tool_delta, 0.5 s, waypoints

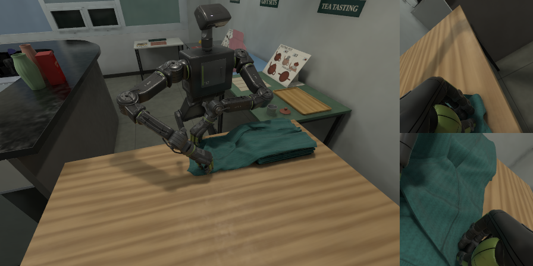R 2 670 570, 0 100 -1, 100 0 7, 2, tips 15 38 124, 21 55 125, 4 55 125, -13 56 121, -28 58 109. L -30 659 747, 1 100 -1, 91 -1 41, 4, tips 15 -38 124, 21 -57 126, 4 -57 126, -12 -56 122, -28 -59 109. Base. Camera 1488, -2 63 78, 100 3 0

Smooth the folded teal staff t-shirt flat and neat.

R500499503500500500502t499499500i499502500m499501500r501500501 L508475496500500500499t500500500i500501500m500501499 B500500500
